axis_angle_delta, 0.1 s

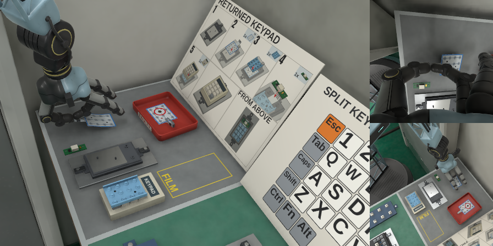R 659 154 34, 21 13 -97, 87 -48 12, 0, tips 0 -13 157, 30 113 166, 0 8 160, -30 113 166. Camera 178 -491 661, 65 42 -64, 57 -82 5

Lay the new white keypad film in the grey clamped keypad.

position: 0.8 -0.5 4.5; rotation: -0.01 0.01 1.00 0.5; thumb: 0.0 0.1 0.0; index: 0.0 0.0 0.0; middle: 0.0 -0.3 -0.1; ring: 0.0 0.0 -0.1
